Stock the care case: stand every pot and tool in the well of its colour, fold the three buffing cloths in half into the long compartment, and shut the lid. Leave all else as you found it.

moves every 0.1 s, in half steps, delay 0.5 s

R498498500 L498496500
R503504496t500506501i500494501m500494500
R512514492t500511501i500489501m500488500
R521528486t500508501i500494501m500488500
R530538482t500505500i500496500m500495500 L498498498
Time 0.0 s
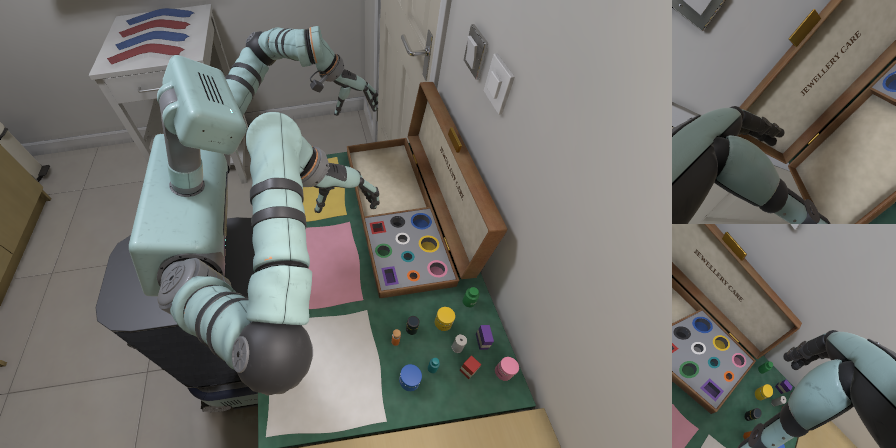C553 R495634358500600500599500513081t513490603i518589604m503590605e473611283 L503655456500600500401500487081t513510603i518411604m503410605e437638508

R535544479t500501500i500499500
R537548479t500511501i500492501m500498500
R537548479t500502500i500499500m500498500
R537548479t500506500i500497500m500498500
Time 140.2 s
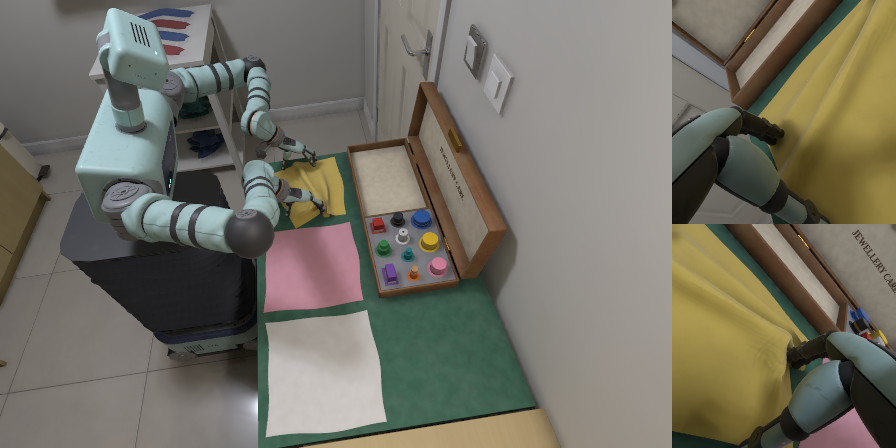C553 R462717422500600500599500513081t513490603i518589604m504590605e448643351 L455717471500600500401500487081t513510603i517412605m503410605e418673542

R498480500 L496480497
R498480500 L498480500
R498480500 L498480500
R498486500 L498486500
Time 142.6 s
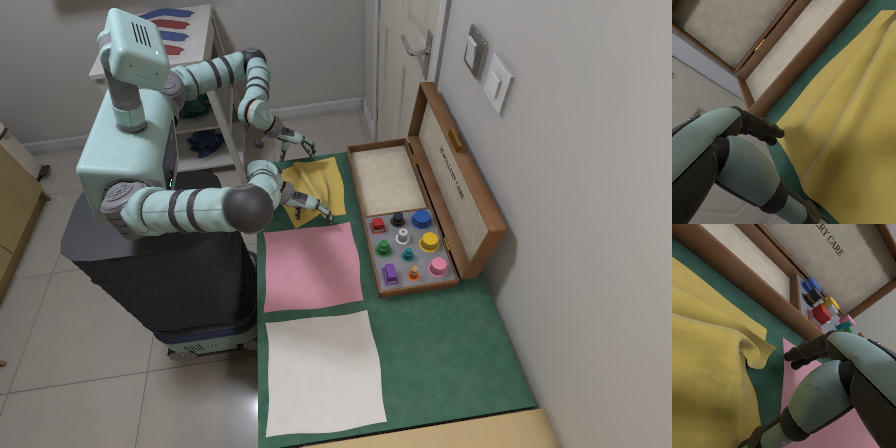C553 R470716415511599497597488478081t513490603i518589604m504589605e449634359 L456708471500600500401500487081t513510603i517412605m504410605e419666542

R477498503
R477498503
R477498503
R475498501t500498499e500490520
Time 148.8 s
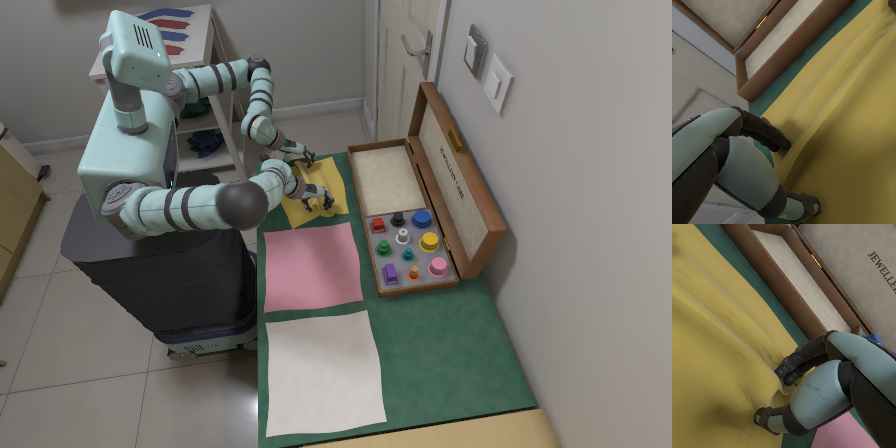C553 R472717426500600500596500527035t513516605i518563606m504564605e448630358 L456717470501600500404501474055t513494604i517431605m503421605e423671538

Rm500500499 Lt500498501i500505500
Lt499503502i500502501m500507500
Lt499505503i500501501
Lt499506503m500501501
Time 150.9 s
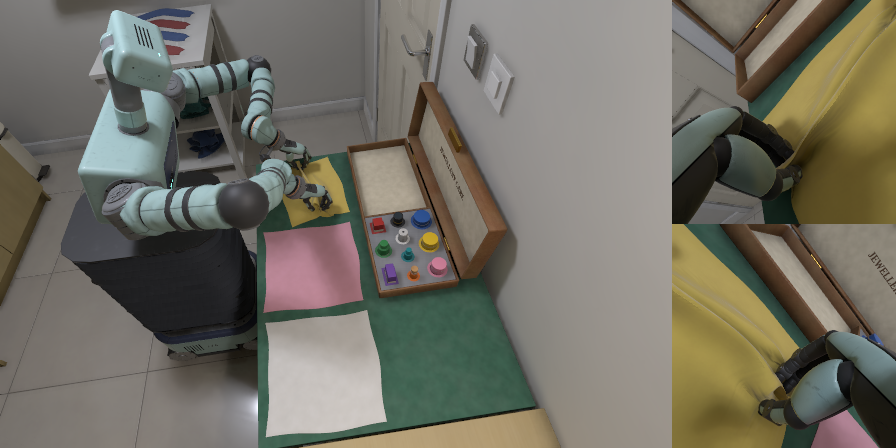C553 R472717426500600500596500527016t513524605i518551606m503554605e448630358 L456717470500600500404500474003t514465602i518453603m503446604e423671538

Rm500495500 Lt501491497i500507497m500503499
Rt500501499m500494499
Rm501492499 Lm500503499
Rt501510497i499495498m501496498
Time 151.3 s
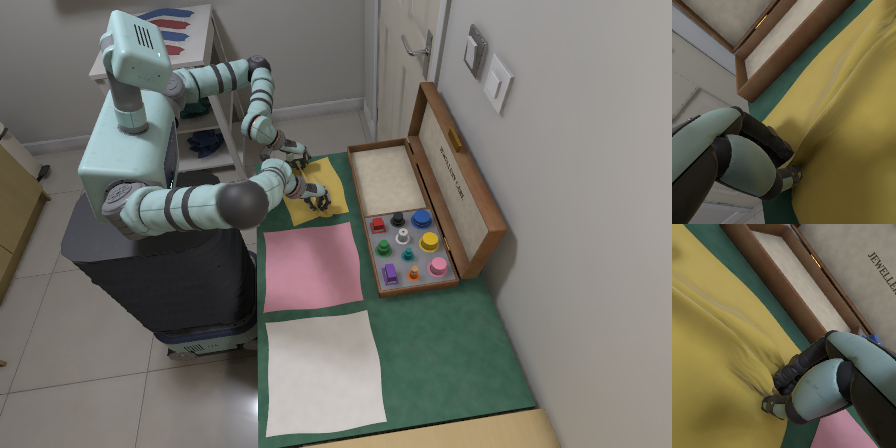C553 R472717426500600500596500527004t512529605i518544606m503548606e448630358 L456717470500600500404500474003t513465602i517453604m503447604e423671538

Rt501517496i499492497m501496497
Rt502522493i498489495m500495496
Li499508497
Rt502520493
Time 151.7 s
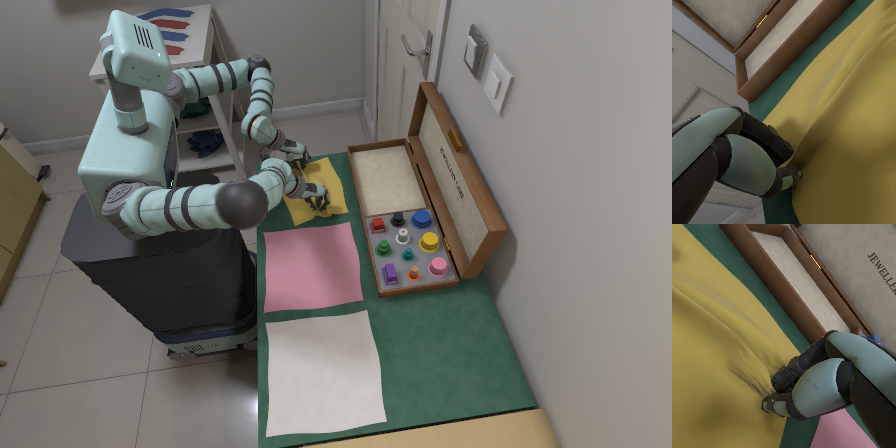C553 R472717426500600500596500527002t512528605i518542605m503544606e448630358 L456717470500600500404500474001t514465603i518453604m503449604e423671538

Ri494490496
hold
R498498500i496489495 L498496500
R496494497500502500500i500488495 L500492500
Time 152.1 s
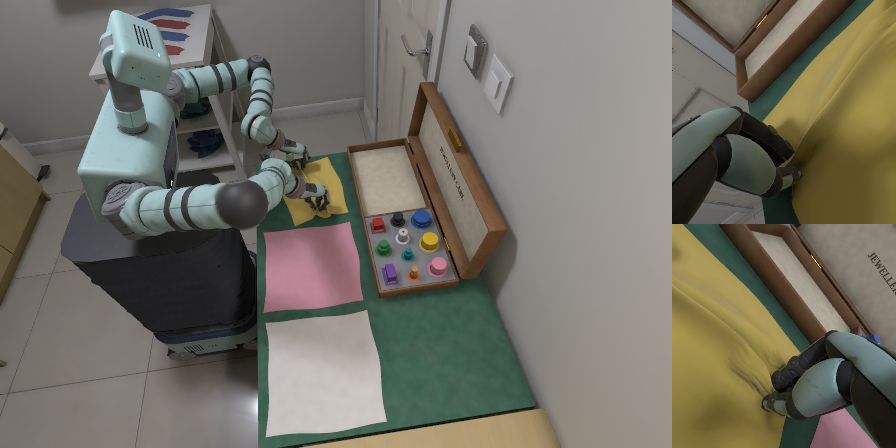C553 R472717426500600500596500527001t513530605i521541605m503545606e448630358 L456717470500600500404500474001t514465603i518453604m503450604e423671538

R496488497 L500486500500502500500
R495480497500502500500 L500478498500504500500t501491497
R493474496500504500500 L502474498500504500500
R490472498500504500500 L502472500500504500500i500509497m500501500
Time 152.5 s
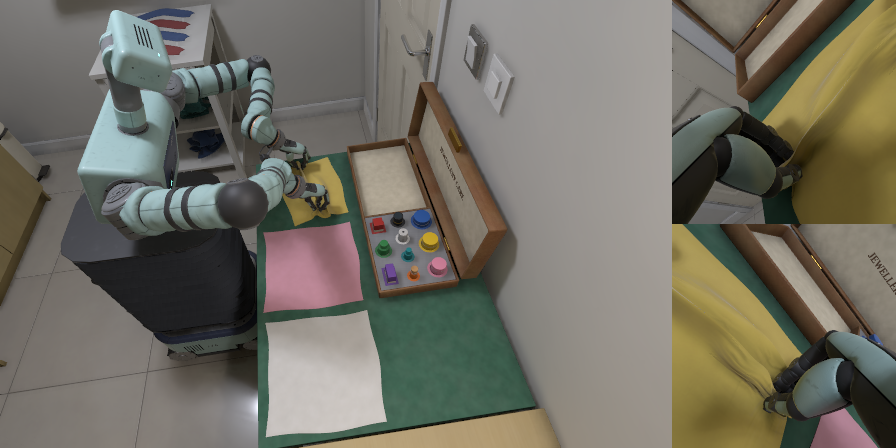C553 R472717426500600500596500527001t510530605i515541605m502545606e448630358 L456717470500600500404500474001t513465603i517453604m503450604e423671538

R490472498500504500500 L502472500500504500500
R492472498500504500500 L502472500500504500500
R493474496500504500500 L502474500500504500500t500490496i499510497m500501500
R493476496 L502476498
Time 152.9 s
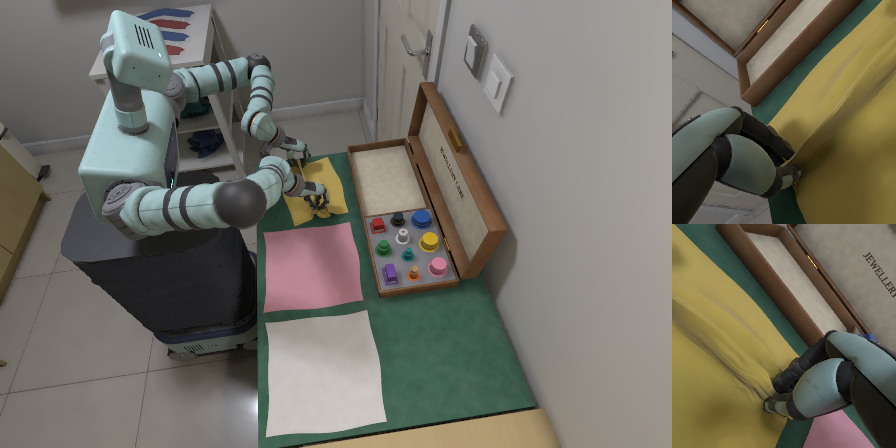C553 R471713426500600500597500524001t511529605i517541605m502545606e446628357 L457713470500600500403500476000t513464603i517452605m503450604e423668538

R494478499500502500500 L500478498500502500500
R496482499 L500482500m500502499
R496488499500502500500 L500488500500502500500t501489496i499510496
hold
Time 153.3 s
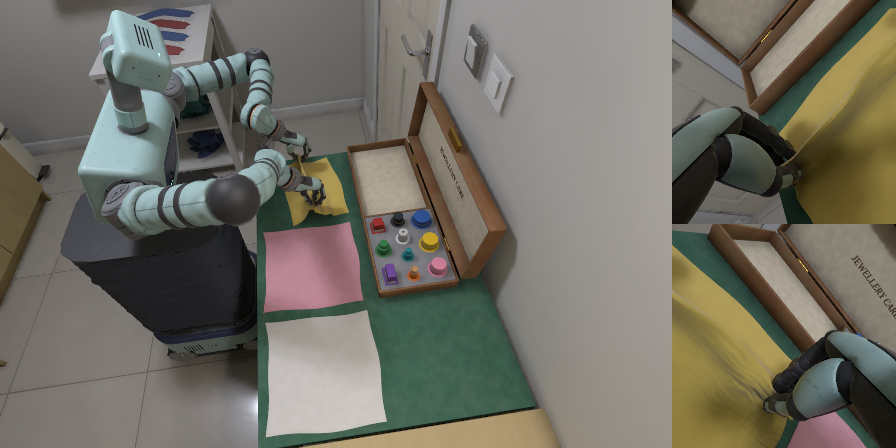C553 R470708425500600500598500522001t511529605i517541605m502545606e445625357 L457709470500600500402500478000t514464603i518453605m503451604e423665539

R498496500
hold
Li498510496
R498494500 L498494500
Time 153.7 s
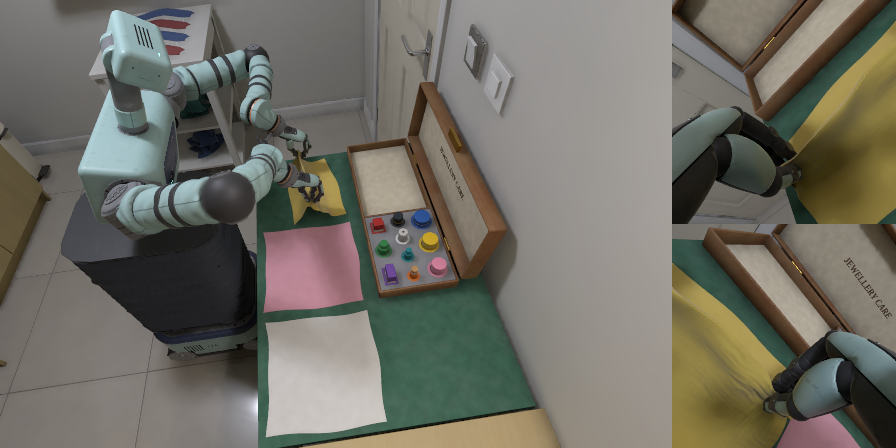C553 R469704425500600500598500520001t511529605i517541605m502545606e443622356 L458705470500600499402500480000t513465603i518453605m503451603e423662539

R498486500 L500484500
R498476498 L502474498
R500464498500502500500 L502462498500502498500
R502458498 L504456499
R505454497 L509454498500502500500
R509452498500502500500 L513452499
